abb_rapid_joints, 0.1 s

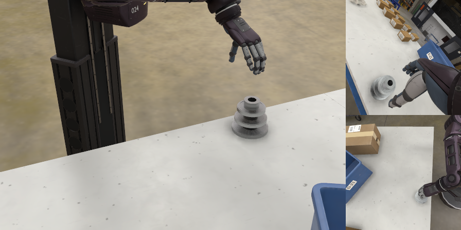R joints 116 49 -115 109 -113 71 -99, 546 -201 183, 1 0 -100, 96 -29 1, 75, tips 12 -5 104, 18 83 105, 3 83 105, -10 83 103, -23 81 89. Torso joints 700. Camera 843 -1206 685, -38 75 -54, 90 44 -1
MoveAbsJ [116.1,48.9,-115.1,108.6,-113.2,71.3,-98.7], vmax, fine, tool0;
g_MoveTo 74.9;
Set_thumb [12.4,-4.7,104.4];
Set_index [17.5,82.8,105.5];
Set_middle [2.8,82.8,105.0];
Set_ring [-10.4,83.1,102.6];
Set_little [-23.1,80.8,89.4];
Set_torso [699.6];

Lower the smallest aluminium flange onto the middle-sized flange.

MoveAbsJ [119.4,48.7,-117.0,110.1,-111.0,71.5,-98.2], vmax, fine, tool0;
g_MoveTo 75.0;
Set_thumb [12.4,-4.6,104.5];
Set_index [17.5,83.5,105.6];
Set_middle [2.9,83.4,104.9];
Set_ring [-10.4,83.3,102.5];
Set_little [-24.2,83.1,88.4];
